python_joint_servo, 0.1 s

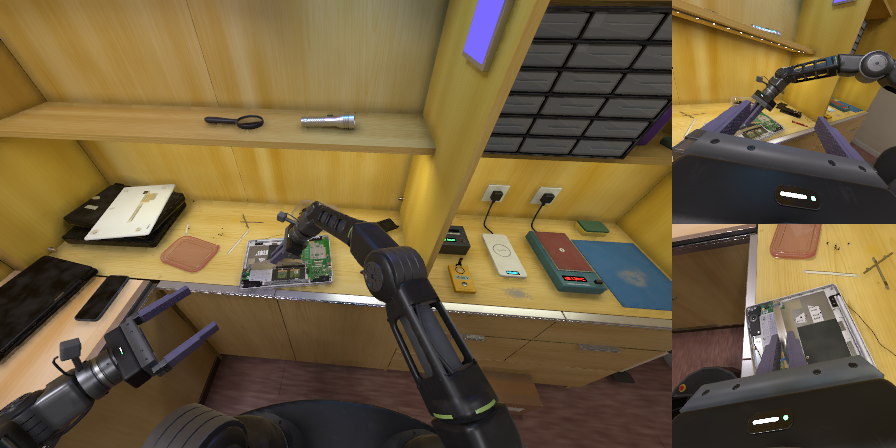R joints -27 79 -1 46 25 52 94, 588 268 74, -6 63 -77, 99 12 3, 13. L joints -12 -53 -83 140 24 62 54, 290 327 266, 79 -60 -7, -61 -79 -2, 110. Torso joints 526. Camera 53 9 779, 71 6 -70, 8 -100 0
right.servo_j([-0.467, 1.373, -0.015, 0.808, 0.439, 0.905, 1.646])
right.gripper.move(0.013)
left.servo_j([-0.215, -0.930, -1.445, 2.449, 0.417, 1.079, 0.940])
left.gripper.move(0.110)
torso.move(0.526)

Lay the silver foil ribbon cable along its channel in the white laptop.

right.servo_j([-0.428, 1.386, 0.016, 0.831, 0.474, 0.871, 1.620])
